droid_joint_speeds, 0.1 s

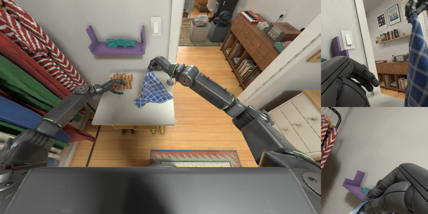R joints 49 30 -56 100 51 -19 24, 577 54 1178, 29 72 -64, 60 38 70, 0, tips 12 36 105, 20 43 106, 4 42 107, -10 38 102, -23 40 92. L joints 30 50 -39 75 141 -44 -60, 568 229 1038, 11 -74 -66, -76 37 -54, 40, tips 13 -13 104, 17 -65 105, 4 -66 105, -10 -65 102, -23 -67 92. Torso joints 868. Base. Head 0 57. Camera 124 2 1529, 54 0 -84, 0 -100 0

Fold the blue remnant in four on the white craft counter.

[0.00, -0.06, 0.15, 0.12, -0.25, -0.21, 0.07, 1.00, 0.000, 0.000, 0.000, 0.000, 0.000, 0.000, 0.000, 0.000, 0.000, 0.000, 0.000, 0.000, 0.000, 0.000, 0.000, 0.05, -0.07, -0.12, -0.27, 0.06, -0.21, 0.37, 0.49, 0.000, 0.000, 0.000, 0.000, 0.000, 0.000, 0.000, 0.000, 0.000, 0.000, 0.000, 0.000, 0.000, 0.000, 0.000, 0.000, 0.000, 0.000, 0.00, 0.00, 0.00]
